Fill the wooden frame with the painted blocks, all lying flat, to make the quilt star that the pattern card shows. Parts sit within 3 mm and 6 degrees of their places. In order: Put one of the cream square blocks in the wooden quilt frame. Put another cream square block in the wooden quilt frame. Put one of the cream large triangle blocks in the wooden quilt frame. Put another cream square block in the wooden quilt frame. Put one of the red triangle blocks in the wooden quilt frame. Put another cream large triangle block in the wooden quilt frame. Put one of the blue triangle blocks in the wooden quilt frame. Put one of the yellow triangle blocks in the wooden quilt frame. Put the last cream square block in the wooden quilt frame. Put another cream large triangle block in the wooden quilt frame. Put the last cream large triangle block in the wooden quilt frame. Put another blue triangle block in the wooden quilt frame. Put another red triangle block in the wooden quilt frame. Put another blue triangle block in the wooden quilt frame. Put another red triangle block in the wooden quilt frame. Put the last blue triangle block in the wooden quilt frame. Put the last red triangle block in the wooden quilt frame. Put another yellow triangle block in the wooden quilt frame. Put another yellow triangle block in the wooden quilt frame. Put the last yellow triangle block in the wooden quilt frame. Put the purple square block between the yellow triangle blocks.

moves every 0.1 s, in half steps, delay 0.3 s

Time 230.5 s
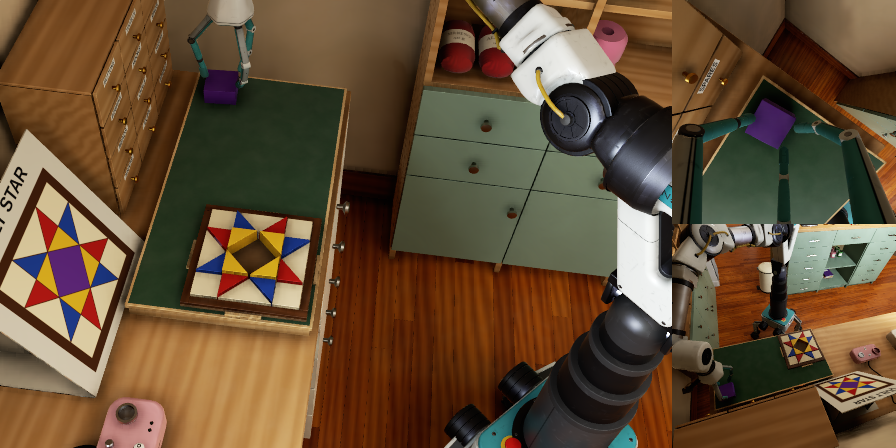C552 R469775550500600500600500497057t500444700i521512700m479512700e550667522

Rt500494500i503502500m497502500
Ri503502500m497502500
Ri503502500m497502500
Ri503502500m497502500
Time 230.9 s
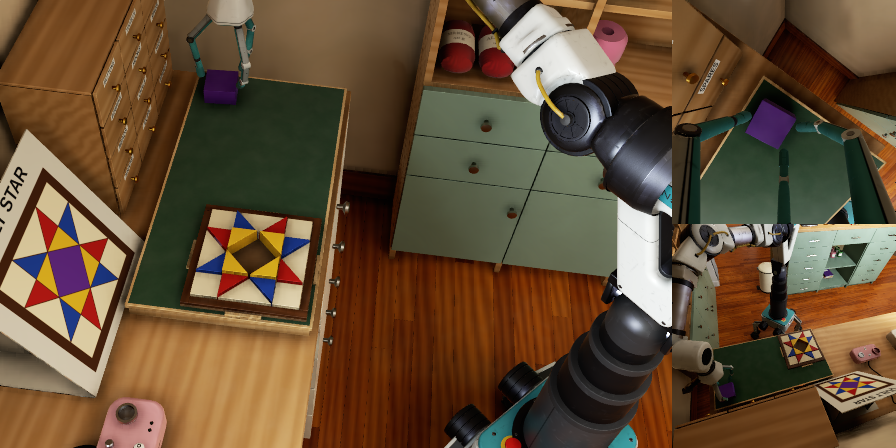C552 R469774550500600501600500497067t500437700i524514700m476514700e550667522

hold
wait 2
R504508497
R502518496
R502524496
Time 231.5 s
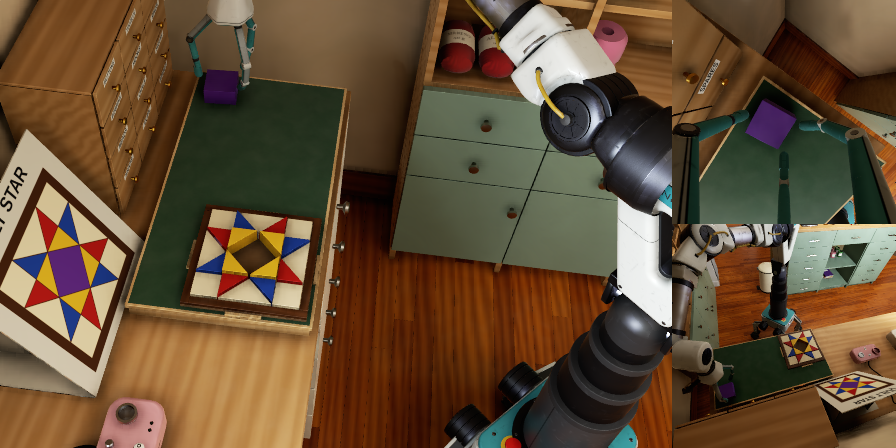C552 R469774550500600501600500497076t500433700i529517700m471517700e550667522

R501522498
hold
hold
hold
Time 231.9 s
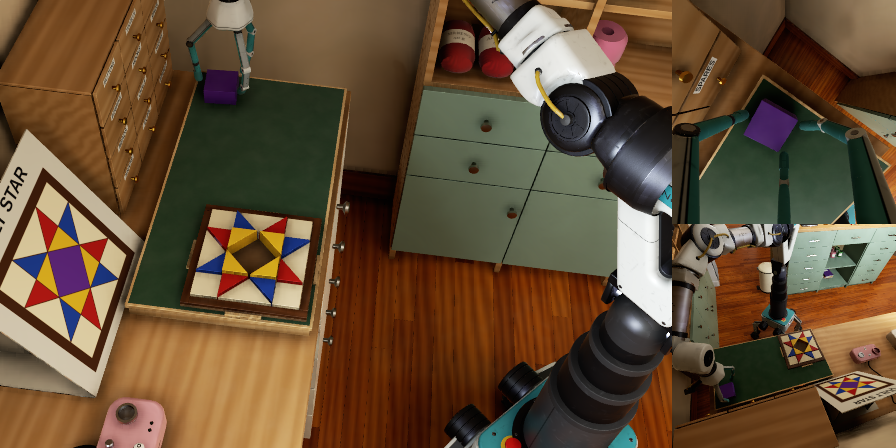C552 R468778550500600501600500497076t500433700i529517700m471517700e549669522

hold
R505500498
hold
hold
R503498499
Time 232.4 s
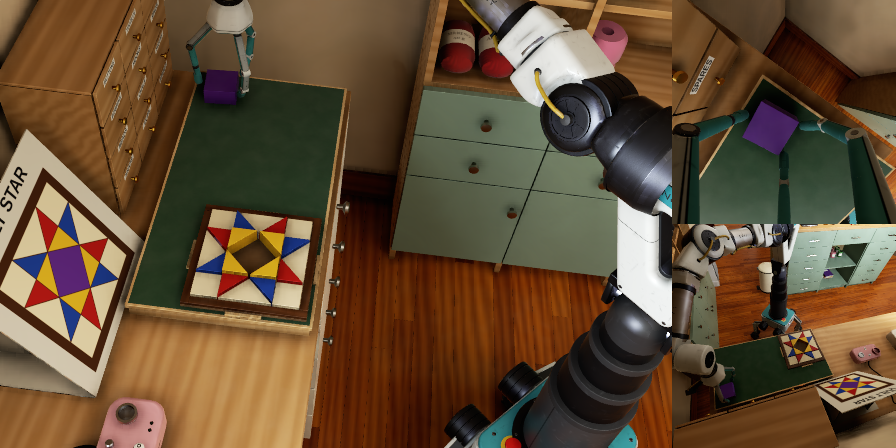C552 R468779550500600501600500497076t500433700i529517700m471517700e549670522

hold
hold
hold
Rt500507501i496497500m504497500
hold
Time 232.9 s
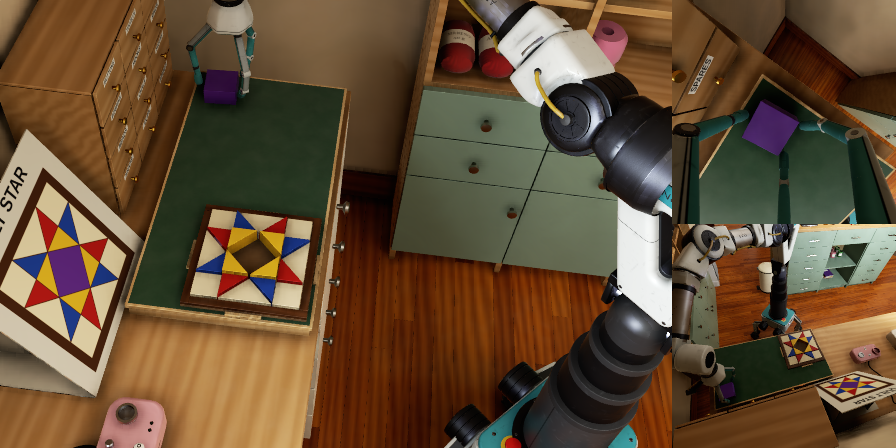C552 R468779550500600501600500497076t500433700i529517700m471517700e548670522

Rt500507501i496497500m504497500
Rt500503500i495498500m505498500
hold
Rt500502499i496498499m504498499
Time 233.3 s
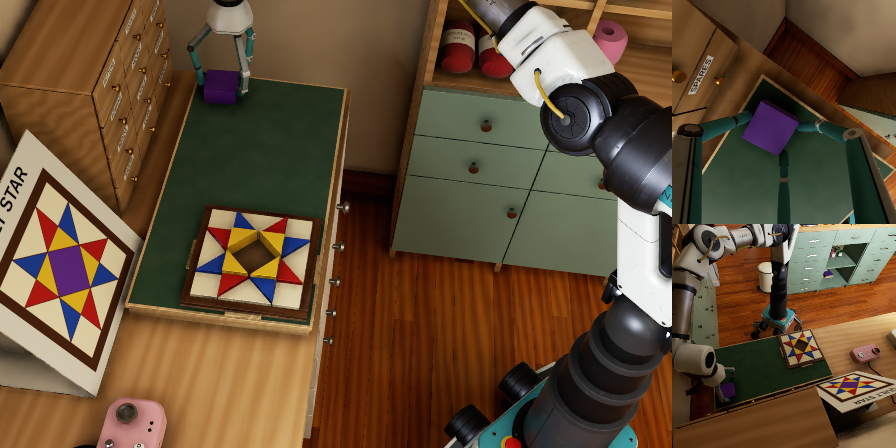C552 R468779550500600501600500497067t500439701i525514700m475514700e548670522

Ri496497499m505496499
Ri496496498m504495498
Rt500505500i497495499m503495499
Rt500507500
Ri500497500m499496500
Ri501497501m498497500
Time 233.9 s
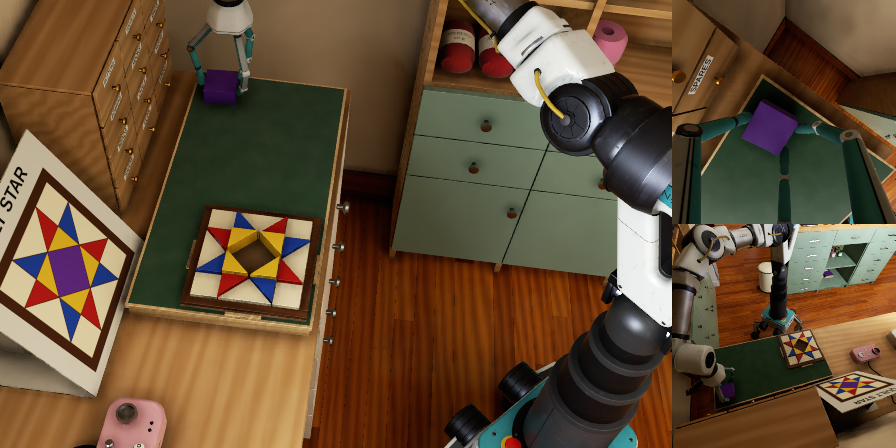C552 R468779550500600501600500497059t500439700i520512699m480512699e548670522

Rt500507500i503498501m497497500
hold
hold
R505490498
R505482498
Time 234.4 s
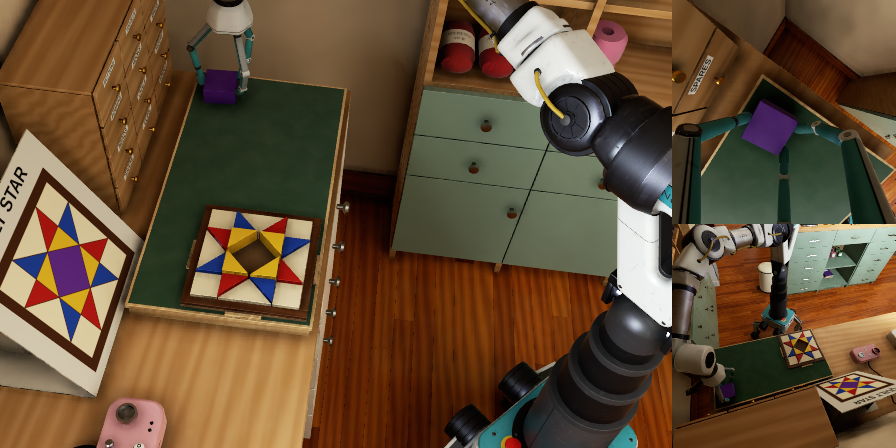C552 R468779550500600501600500497059t500440700i521512700m479512699e548670522

R504468500
R504458497
R507452486499498502500
R510450465499494502500
R518460433500486500500
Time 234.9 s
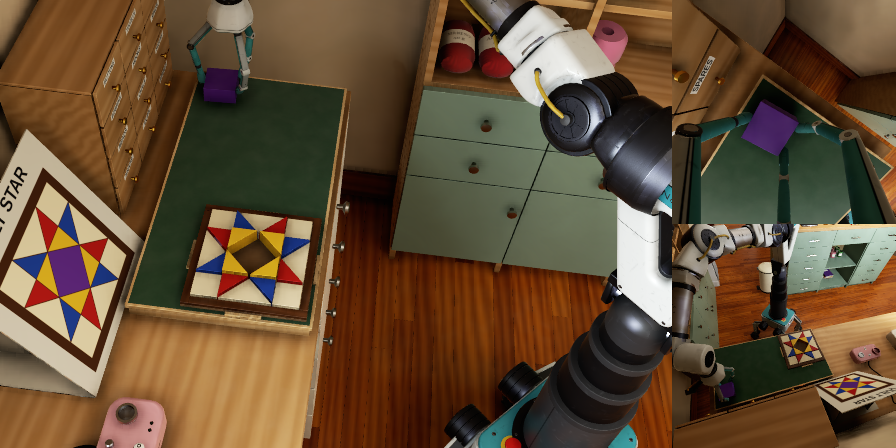C552 R468778550500600501600500497060t500440699i521513700m478512700e549669522

R524472403500480500500
R529482383498476499500
R531486373498474499500
R532486371498474499500
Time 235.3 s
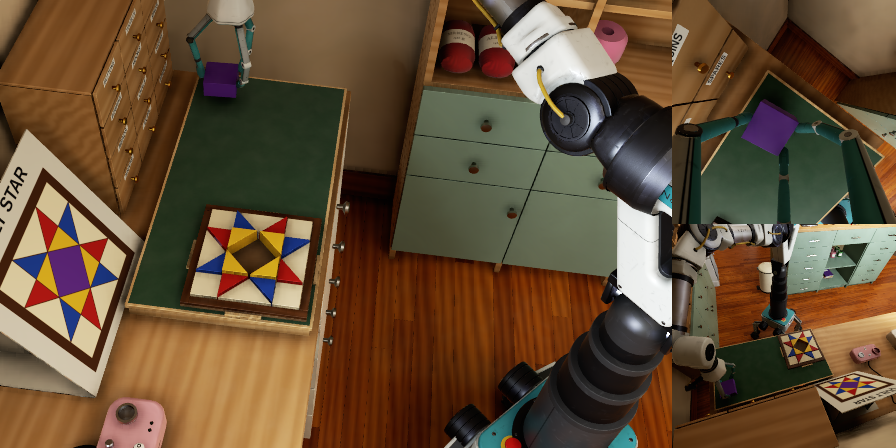C552 R469771545500600500600500500060t500440699i521513700m478512700e551663521

R531486369500474500500
R531488369500474500500
R531488369500474500500
R531486369498474499500
